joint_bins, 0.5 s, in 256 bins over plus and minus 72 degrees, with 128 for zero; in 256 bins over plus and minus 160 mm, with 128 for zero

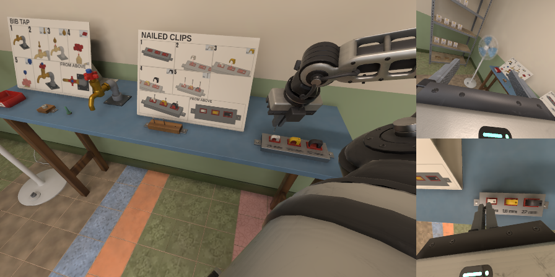R joints 50 118 -64 135 -105 60 69, 281 -467 103, 28 -23 -93, -64 -77 -1, 5. L joints 7 55 71 127 -106 86 17, 326 499 424, 99 9 -7, 10 -97 23, 110. Torso joints 374. Head -40 44. Camera 102 -52 431, 55 -46 -70, -64 -77 0

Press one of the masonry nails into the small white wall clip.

127 133 120 128 124 120 128 0 128 128 128 128 128 128 128 255 128 128 128
